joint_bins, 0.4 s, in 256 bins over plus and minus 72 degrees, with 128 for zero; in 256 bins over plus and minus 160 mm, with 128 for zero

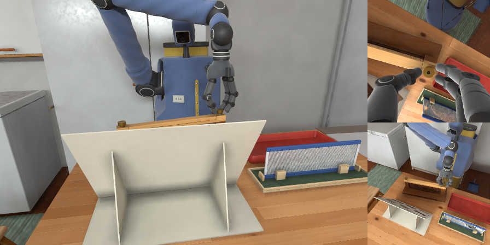R joints 138 11 -104 110 -68 43 71, 566 122 1044, 0 0 -100, -52 85 0, 31, tips 0 -28 176, 15 26 178, -15 26 178. Torso joints 451. Base. Camera 1411 -6 1283, -94 -1 -33, -1 100 -2

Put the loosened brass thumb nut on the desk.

123 129 135 127 119 126 200 52 128 128 128 128 128 128 128 128 128 128 128 128 128
